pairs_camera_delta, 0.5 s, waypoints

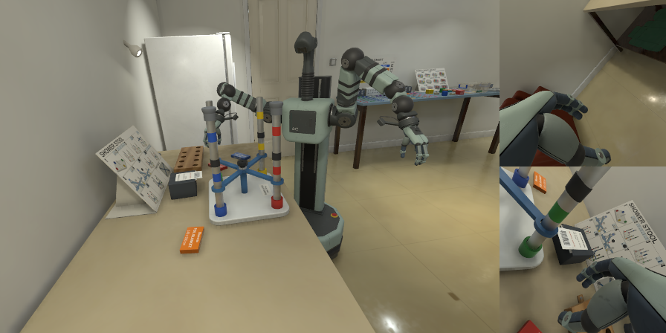R -177 -111 1199, 7 92 38, -72 31 -62, 47, tips 12 10 104, 20 69 105, 5 70 105, -8 34 55. L 592 -29 887, 6 91 41, -21 -39 90, 57, tips 13 -4 104, 20 -74 105, 5 -74 105, -8 -34 55. Base. Camera 521, -5 -92 -40

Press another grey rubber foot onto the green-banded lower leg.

R: position x=-161 y=-8 z=+104 rotation rx=-8.7 ry=+25.8 rz=+9.2 grip=+10 thumb thumb_x=+0 thumb_y=-5 thumb_z=+0 index index_x=+0 index_y=+4 index_z=+0 middle middle_x=+0 middle_y=+5 middle_z=+0 ring ring_x=+0 ring_y=+0 ring_z=+0 | L: position x=-1 y=-1 z=+0 rotation rx=-0.1 ry=+0.0 rz=+0.0 grip=+1 thumb thumb_x=+0 thumb_y=-1 thumb_z=+0 index index_x=+1 index_y=+0 index_z=+0 middle middle_x=+0 middle_y=+0 middle_z=+0 ring ring_x=+0 ring_y=+0 ring_z=+0 | base forward=+0 left=+0 turn_left=+0.0
